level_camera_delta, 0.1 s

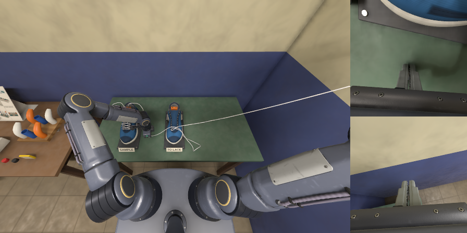R 600 196 294, 64 77 -9, -14 0 -99, 3. L -189 788 395, 0 100 0, -13 0 99, 2. Base. Head 0 54. Camera 803, 0 81 59, 100 0 0

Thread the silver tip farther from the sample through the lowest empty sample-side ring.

R500500500500500500497 L500501500500500500517 B500500500
